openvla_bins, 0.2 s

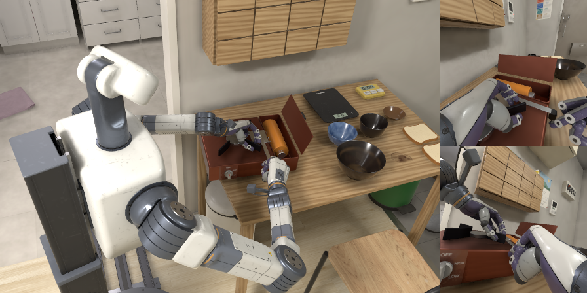R 158 66 1594, -28 -9 96, 36 -93 1, 0, tips 21 44 81, 17 47 124, 6 43 74, -10 40 66, -22 39 60. L 124 -9 1640, 56 72 41, -55 69 -47, 25, tips 15 -27 124, 24 -67 125, 6 -67 125, -10 -40 66, -21 -39 60. Base. Camera 1177, 2 -75 -67

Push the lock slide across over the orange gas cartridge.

129 127 128 128 128 128 0 128 128 128 128 128 128 128 128 128 128 128 128 128 128 128 127 131 130 125 128 128 44 128 125 128 128 131 128 128 132 128 128 128 128 128 128 128 128 128 128
